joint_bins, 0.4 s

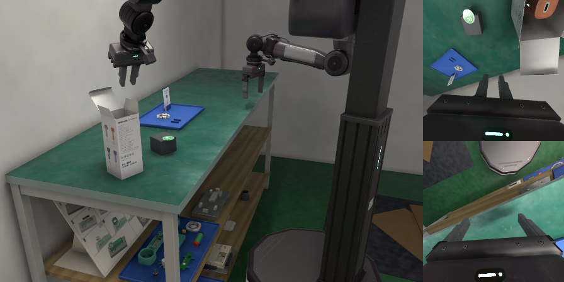R joints -6 -6 1 106 -30 -102 28, 411 -167 61, 0 0 -100, 0 100 0, 110. L joints 66 106 -80 108 -46 9 79, 429 493 229, 47 -17 -87, 31 95 -2, 22. Torso joints 822. Base. Camera -418 1181 473, 57 -73 -38, -79 -62 0

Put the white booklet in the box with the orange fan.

128 128 128 128 128 128 128 255 125 80 142 120 113 120 120 50 128 128 128 128
